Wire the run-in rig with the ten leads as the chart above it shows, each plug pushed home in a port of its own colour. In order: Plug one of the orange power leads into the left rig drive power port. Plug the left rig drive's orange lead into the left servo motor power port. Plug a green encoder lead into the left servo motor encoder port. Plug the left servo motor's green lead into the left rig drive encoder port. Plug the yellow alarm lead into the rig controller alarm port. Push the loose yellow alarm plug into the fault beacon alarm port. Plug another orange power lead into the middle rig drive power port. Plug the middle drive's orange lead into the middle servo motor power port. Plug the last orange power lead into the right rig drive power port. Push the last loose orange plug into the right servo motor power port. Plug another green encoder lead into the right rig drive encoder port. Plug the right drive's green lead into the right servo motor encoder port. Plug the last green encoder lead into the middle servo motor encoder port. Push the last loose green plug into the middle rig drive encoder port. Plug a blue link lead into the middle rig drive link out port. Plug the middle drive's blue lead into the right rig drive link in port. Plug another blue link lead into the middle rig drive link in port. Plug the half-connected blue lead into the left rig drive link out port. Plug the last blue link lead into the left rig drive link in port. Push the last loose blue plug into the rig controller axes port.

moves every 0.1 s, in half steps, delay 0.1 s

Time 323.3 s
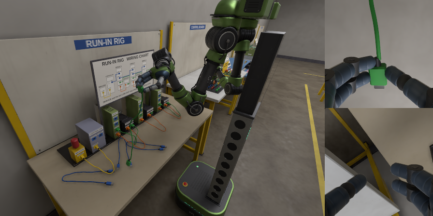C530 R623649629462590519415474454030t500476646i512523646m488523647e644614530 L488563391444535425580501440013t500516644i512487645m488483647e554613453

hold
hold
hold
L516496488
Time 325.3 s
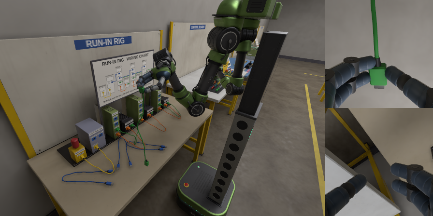C530 R621650631462591518415474454030t500476646i512523646m488523647e644614530 L485563393444535425580500440013t500516644i512487645m488483647e553613454

hold
hold
hold
hold
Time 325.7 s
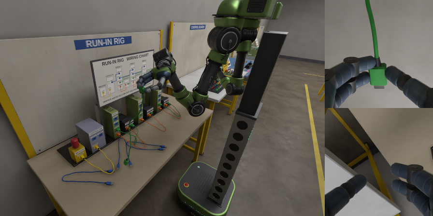C530 R621650631462591518415474454030t500476646i512523646m488523647e644614530 L485563393444535425580500440013t500516644i512487645m488483647e553613454

hold
hold
hold
hold
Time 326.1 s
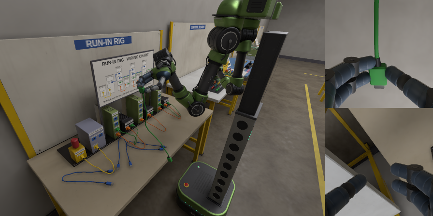C530 R621650631462591518415474454030t500476646i512523646m488523647e644614530 L485563393444535425580500440013t500516644i512487645m488483647e553613454

hold
hold
hold
hold
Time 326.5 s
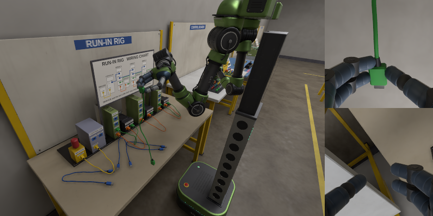C530 R621650631462591518415474454030t500476646i512523646m488523647e644614530 L485563393444535425580500440013t500516644i512487645m488483647e553613454

hold
hold
hold
hold
